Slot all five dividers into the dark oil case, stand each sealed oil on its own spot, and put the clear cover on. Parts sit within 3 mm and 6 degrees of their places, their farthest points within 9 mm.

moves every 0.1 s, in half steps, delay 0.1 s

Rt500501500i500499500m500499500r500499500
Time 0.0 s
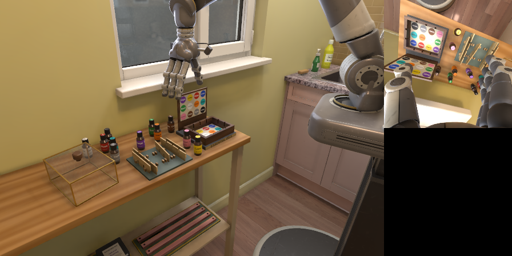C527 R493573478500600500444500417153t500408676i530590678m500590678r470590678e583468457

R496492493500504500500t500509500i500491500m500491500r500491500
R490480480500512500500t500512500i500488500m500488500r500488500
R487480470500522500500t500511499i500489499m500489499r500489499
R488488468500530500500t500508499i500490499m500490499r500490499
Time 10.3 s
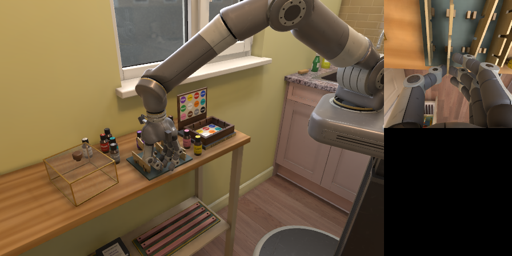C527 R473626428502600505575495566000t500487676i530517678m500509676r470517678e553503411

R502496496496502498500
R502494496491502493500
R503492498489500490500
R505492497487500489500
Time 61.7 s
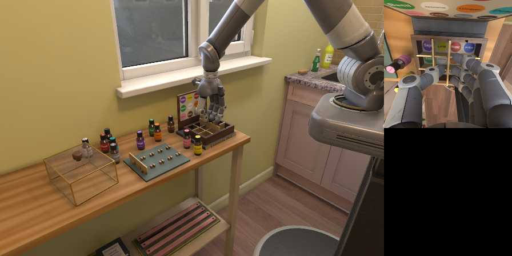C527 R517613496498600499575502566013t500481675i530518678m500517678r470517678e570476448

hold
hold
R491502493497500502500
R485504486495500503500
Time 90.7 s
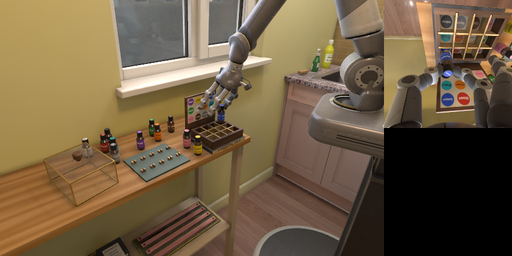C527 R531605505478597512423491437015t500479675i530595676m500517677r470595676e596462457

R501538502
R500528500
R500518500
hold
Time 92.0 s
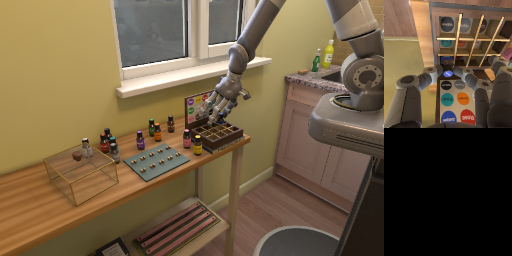C527 R531614505478597512423490437021t500476675i530595676m500521677r470595676e590465462

R500480500t500488500i500514493m500512500r500514493
R495462496t500486500i500517491m500515500r500520489
R471460475i500517490r500522486
R445468454500502500500i500516489r500516489
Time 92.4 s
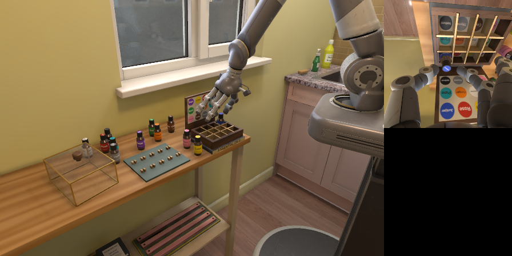C527 R530610505478597512423490437039t500468676i530606671m500530677r470606671e593464460

R426482442502502499500i500513490r500511491
R418494437503502501500i500509492
R418500432503502501500i500505496r500503497
R418500432503502501500r500502498e454522446
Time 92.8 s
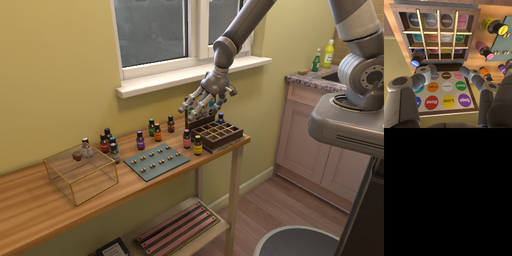C527 R515605493478597513422491438052t500461676i530622659m500536677r470622659e588465451

R418500432503502501500e455526443
R416500433503502501500e458528448
R416500436503502501500e456532454
R414500442503502501500
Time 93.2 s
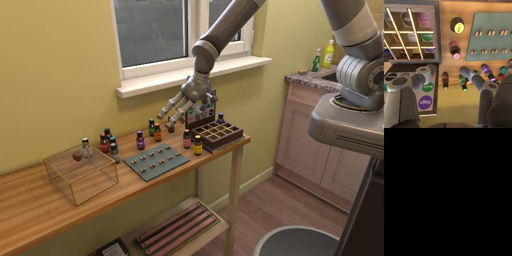C527 R494605476479596516421492439052t500461676i530625657m500536677r470624657e577470439

R407500457504502502500
R403500481504502502500
R408500517503502501500
R418500553501502502500
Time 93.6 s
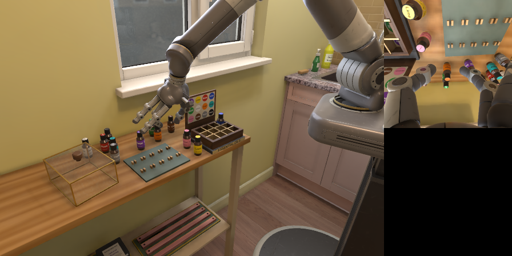C527 R473605469479596519420494441052t500461676i530624657m500537677r470624657e566480431

R433500579501502502500
R447500592501502502500
R455504592502502503500
R461510583
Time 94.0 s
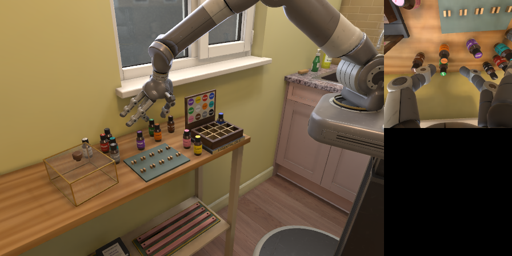C527 R461605484480596521419495442052t500461676i530624657m500537677r470624657e555491439

R472520559501500502500
R485524530
R494514510
R499504503
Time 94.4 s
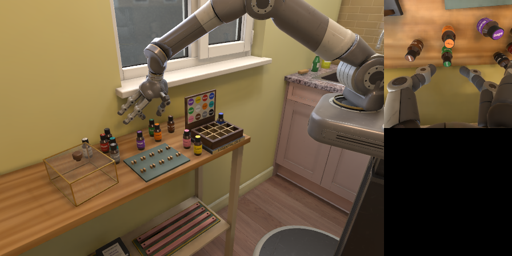C527 R454610497479596521418495443052t500461676i530624657m500537677r470624657e550499448

hold
hold
R500514500t500504500m500497500
R500530500t500511500m500489500
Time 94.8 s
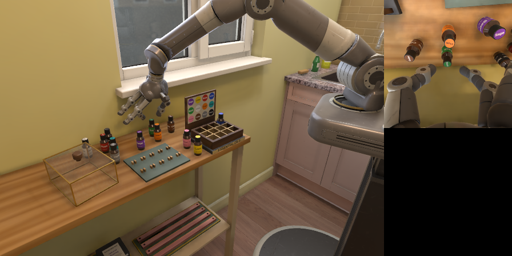C527 R454610497479595521418495443052t500461676i530624657m500537677r470624657e550499448

R500536500t500511500
R500532500t500511500m500489500
R500518500t500511500m500489500
Rt500511500m500489500
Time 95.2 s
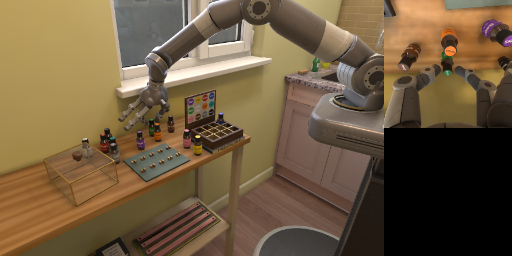C527 R454617497479595522418495443029t500473676i530624657m500525678r470624657e548502448

Rt500504499m500494498r500499501
Rt500510496i500496503m500485494r500495504
Rt500516493i500493506m500475488r500493506
Rt500518493i500493506m500474489r500492506
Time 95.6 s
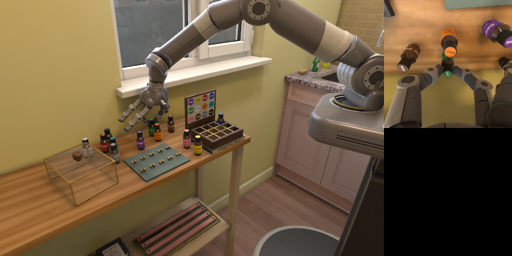C527 R454618497479595521418495443016t500479675i530622659m500518677r470622659e547503449

R500494500i500492506r500492506
R500478500i500492506m500475489r500492506e505492488
R502456499i500492506r500492505e510482485
R508430493502502499500i500492505m500474488r500492505e522464487
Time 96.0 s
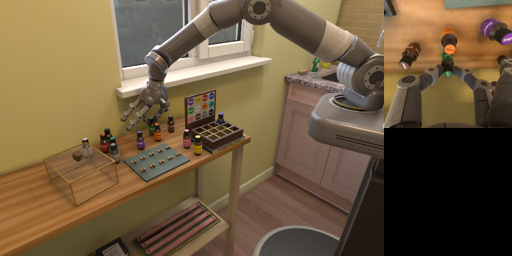C527 R454615498479595522418495443015t500480675i530613667m500518677r470612666e548502448

R520412486i500492505r500492505e534448482
R539414472500504500500i500495503r500492504
R555430456500504500500i500494503r500492504
R571458444502504499500r500493504
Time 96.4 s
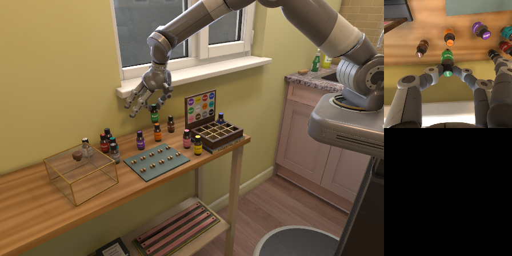C527 R460597493479595522417494444015t500480675i530605672m500518677r470602672e555491443

R583482439501504497500
R590496444501504497500i500496502r500495503
R597500456501504497500i500496502
R603500469499504498500
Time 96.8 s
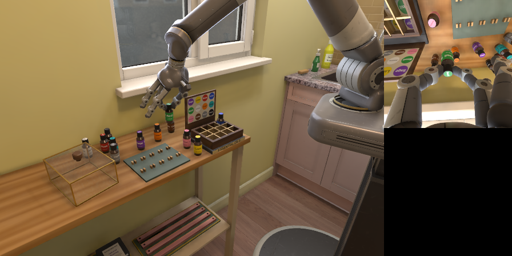C527 R476593481479595524416495446015t500480675i530600674m500518677r470597675e569477434

R605500484499504498500
R607502497501504497500i500498501
R605504505501504497500
R589516505e544478500
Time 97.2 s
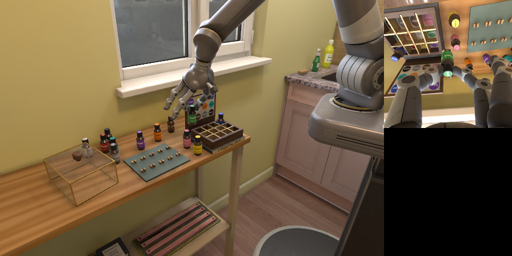C527 R502594477480595524414495449015t500480675i530596676m500518677r470595676e585466432

R568532504499502498500
R534538503
R511534503
R501520502
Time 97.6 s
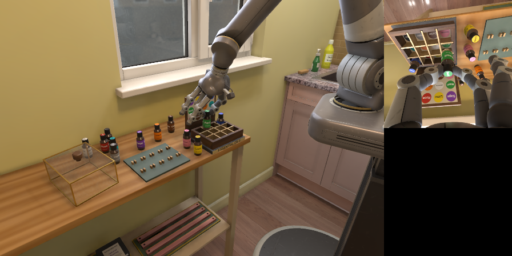C527 R514600478481595524414495450015t500480675i530596676m500518677r470594676e591463433

R500506500
hold
hold
R500504500
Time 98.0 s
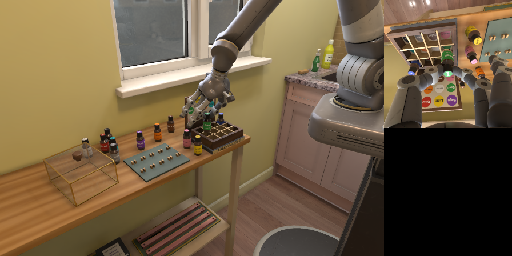C527 R514602478481595524414495450015t500480675i530596676m500518677r470594676e588464433

R501512502498500501500
R501524502
R500534500
R500538500
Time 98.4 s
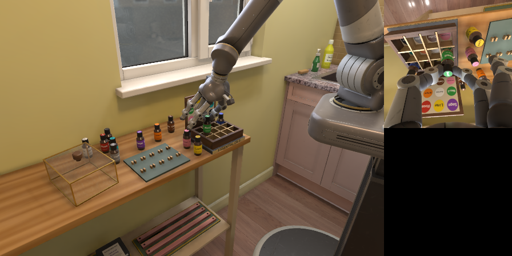C527 R514606478481595523414495450015t500480675i530596676m500518677r470594676e586465433

R500538500
R500528500
R500518500
hold
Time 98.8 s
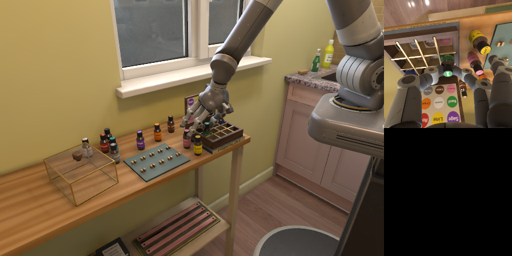C527 R514613478481595523413495450015t500480675i530596676m500518677r470594676e580469433

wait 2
R501502502t500513495m500480492
Rt500504499m500493498
R502502499t500499500m500501500
Rt500498500m500502500
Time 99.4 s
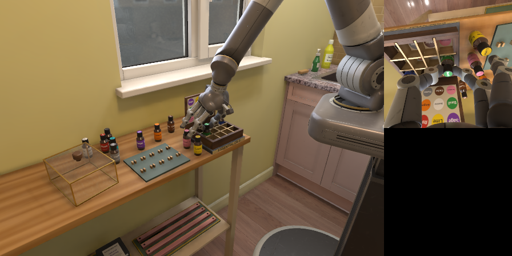C527 R514614478481595523414495450017t500479675i530596676m500519677r470594676e580469434

Rt500497500m500503500
hold
R501498502t500498500
R501482502i500510495m500501500r500510495
R500462500t500498500i500517490m500502500r500518490
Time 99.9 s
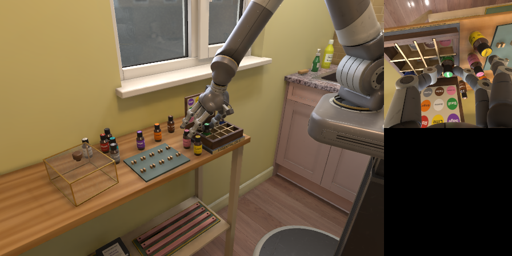C527 R514614478481595523414495450023t500476675i530596676m500522677r470594676e580469434

R498436501500496500500i500520487r500519489
R495418503499492498500i500515490r500516489
R489408509497488499500t500499501i500513491m500501501r500513490
R481406516497484499500i500508493r500510492
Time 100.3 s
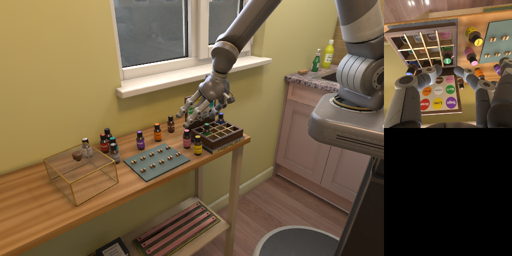C527 R513601478480595522415495447026t500474675i530615664m500523677r470614666e589464435

R470410525498482497500i500505496
R456418531498482497500i500504496
R441438542498482497500e478508513
R430458551498482497500r500501499e452520512
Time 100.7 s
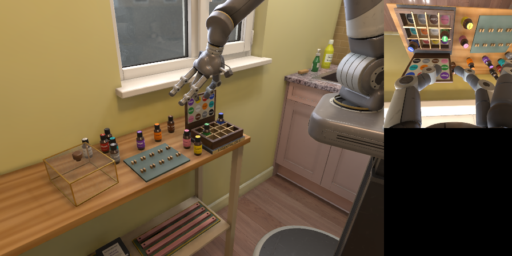C527 R507581483478596518423495436027t500474676i530621660m500524678r470624658e598460440

R422480556499482498500
R420498557497482499500
R422518556497482499500
R427536553497482499500
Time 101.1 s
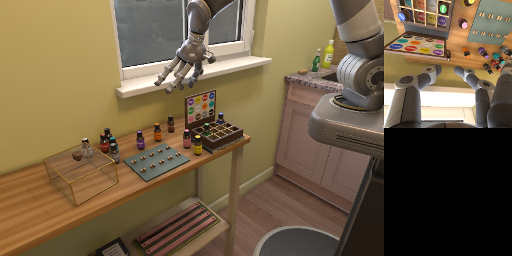C527 R491575495479597513433495426027t500474676i530622660m500524678r470624657e585466445

R439558546500482500500
R451576536500482500500
R469584523500484500500
R482582513498486501500
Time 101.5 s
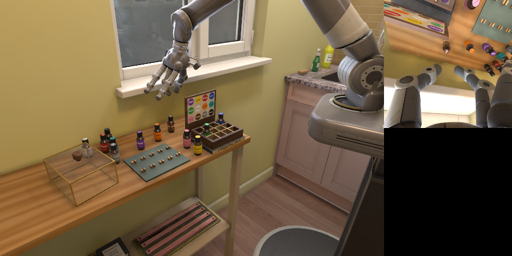C527 R477587505479597509444495418027t500474676i530622660m500524678r470624657e569478455

R493564504e474528515
R498544501501496502500
R501522497
hold
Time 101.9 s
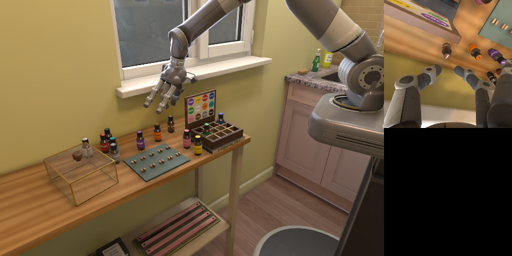C527 R474602507479598506449495414027t500474676i530622660m500524678r470624657e563485459

hold
hold
R499516498
R500534500
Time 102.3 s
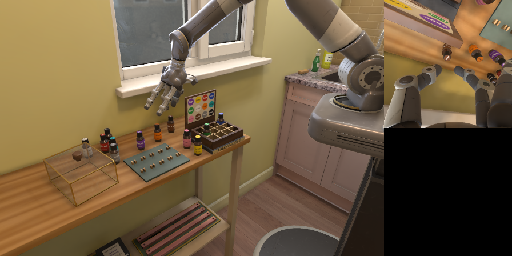C527 R474602507479597507450495414027t500474676i530622660m500524678r470624657e563485459

R500550500
R500558500
R500550500
R501534502
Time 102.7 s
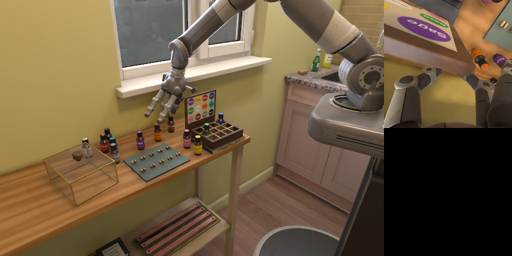C527 R474612507479597507450495414027t500474676i530622660m500524678r470624657e559489461

R502516499i500503497
R502506499
R500500500
hold
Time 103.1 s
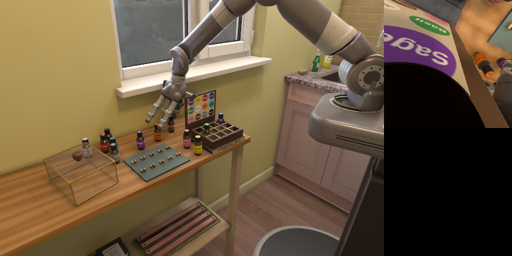C527 R474617507479597507450495414027t500474676i530621660m500524678r470624657e558491462

Rt500505500m500495500
R500500500t500506500m500494500
R500502500t500506500m500494500
Rt500506500m500494500
Rt500506497i500503498m500490496r500498502
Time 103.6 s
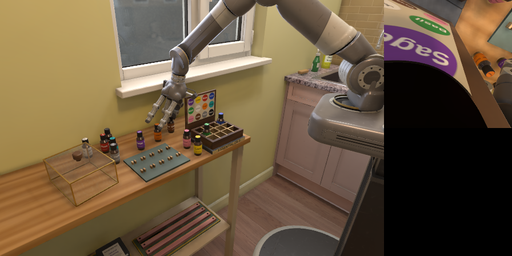C527 R474617507478597507450495414018t500478676i530621661m500520679r470624657e558491462

Rt500513494i500499501m500479490r500493506
Rt500518492i500495504m500471486r500493506
Rt500518492i500492506r500492506
Rt500519492i500492506m500472487r500492506
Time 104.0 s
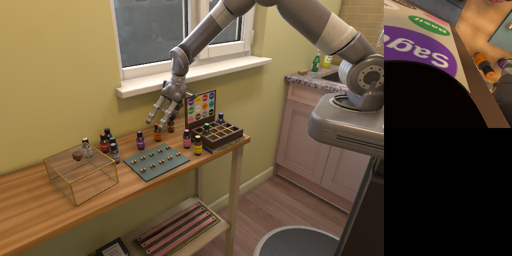C527 R474618507479597507450495414015t500480675i530619662m500518678r470619662e558491462

R500496500i500492506r500492506
R500480500i500492505r500492505
R500458500500502500500i500492505r500492505
R502432496500506500500i500494504r500492505
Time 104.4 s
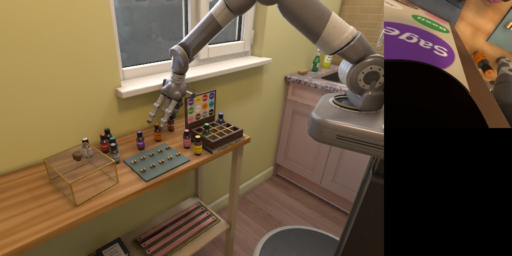C527 R474615507479597507450495414015t500480675i530608670m500518678r470609669e558491462

R504412491500508500500i500493504r500492505e527462470
R508404479500510500500i500495503r500493504
R515408466499512498500i500498501
R522420447499514498500i500498501
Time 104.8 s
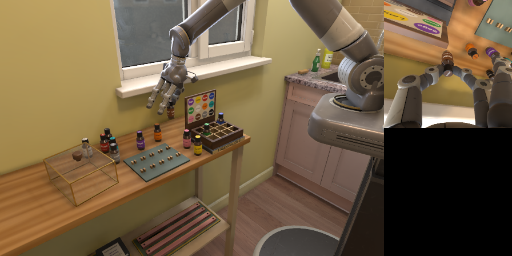C527 R475596503479597508444495417015t500480675i530601674m500518678r470600674e564482456

R528438430500514500500
R535464414500514500500r500498501
R544486409501514497500
R556498418501514497500
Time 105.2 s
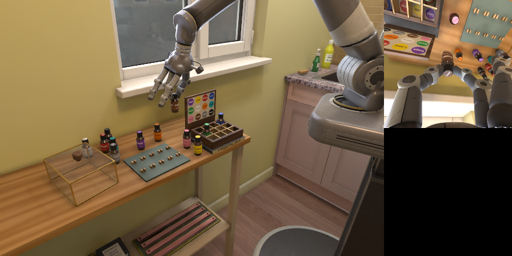C527 R481585490479597510436494423015t500480675i530600674m500518678r470598675e575472446

R570500430499514498500e557466459
R585498452500512500500
R596498473500512500500
R600502496499514498500
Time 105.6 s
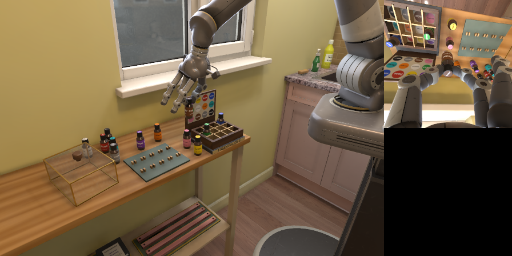C527 R499584474480597513428494431015t500480675i530600675m500518678r470597676e588464437

R598506509499514498500
R593522515499514498500
R586540516501512497500
R563556512501510497500
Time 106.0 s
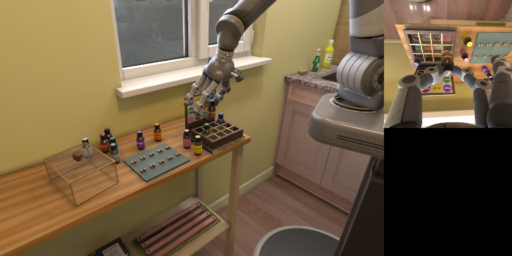C527 R520588475482597514421494439015t500480675i530600675m500518678r470597676e603458439

R536562506499508498500
R515554502
R504538502502502499500
R503518501
